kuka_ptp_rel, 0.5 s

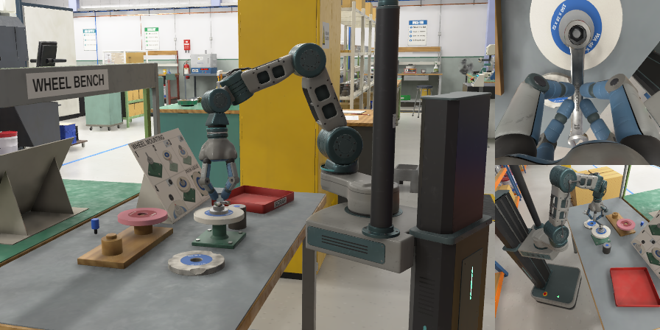R joints 21 -72 15 105 -17 59 -117, 393 266 163, -12 9 -99, -99 -6 12, 18, tips 0 -19 153, 18 0 153, 0 18 154, -20 0 154. Torso joints 576. Base. Camera -749 1356 550, 68 -71 -19, -73 -69 -1

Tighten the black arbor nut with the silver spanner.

PTP_REL {A1 0.28, A2 0.37, A3 0.42, A4 0.04, A5 -0.16, A6 -0.52, A7 -0.83}
GRIP(3.3)
SET_torso({t1 -1.2})
